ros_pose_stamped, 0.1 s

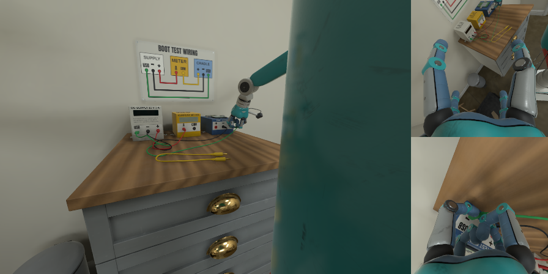R 368 -747 41, 34 -29 -89, 64 77 0, 7, tips 0 -10 111, 6 0 74, 0 11 112, -6 0 74. L 385 127 428, 26 -79 -55, -87 -45 23, 126, tips 0 73 123, 73 0 123, 0 -73 123, -73 0 123. Base. Head -58 13. Camera 127 -79 156, 52 -83 -23, -85 -53 0
right_pose: {position: {x: 0.3678, y: -0.7469, z: 0.0413}, orientation: {x: 0.330, y: 0.915, z: -0.080, w: 0.217}}
right_gripper: {position: 0.0072}
right_thumb: {thumb_x: 0.0000, thumb_y: -0.0101, thumb_z: 0.1111}
right_index: {index_x: 0.0058, index_y: 0.0000, index_z: 0.0744}
right_middle: {middle_x: 0.0000, middle_y: 0.0106, middle_z: 0.1116}
right_ring: {ring_x: -0.0059, ring_y: 0.0000, ring_z: 0.0740}
left_pose: {position: {x: 0.3846, y: 0.1269, z: 0.4280}, orientation: {x: 0.778, y: -0.411, z: 0.343, w: 0.328}}
left_gripper: {position: 0.1261}
left_thumb: {thumb_x: 0.0000, thumb_y: 0.0727, thumb_z: 0.1231}
left_index: {index_x: 0.0728, index_y: 0.0000, index_z: 0.1231}
left_middle: {middle_x: 0.0000, middle_y: -0.0728, middle_z: 0.1231}
left_ring: {ring_x: -0.0728, ring_y: 0.0000, ring_z: 0.1231}
base: {forward: 0.0000, left: 0.0000, turn_left: 0.000}
head: {pan: -1.011, tilt: 0.230}

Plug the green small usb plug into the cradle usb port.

right_pose: {position: {x: 0.3704, y: -0.7488, z: 0.0410}, orientation: {x: 0.334, y: 0.915, z: -0.079, w: 0.211}}
right_gripper: {position: 0.0000}
right_thumb: {thumb_x: 0.0000, thumb_y: -0.0025, thumb_z: 0.1051}
right_index: {index_x: 0.0748, index_y: 0.0000, index_z: 0.1224}
right_middle: {middle_x: 0.0000, middle_y: -0.0023, middle_z: 0.1020}
right_ring: {ring_x: -0.0744, ring_y: 0.0000, ring_z: 0.1220}
left_pose: {position: {x: 0.3845, y: 0.1270, z: 0.4280}, orientation: {x: 0.778, y: -0.412, z: 0.343, w: 0.328}}
head: {pan: -1.010, tilt: 0.230}
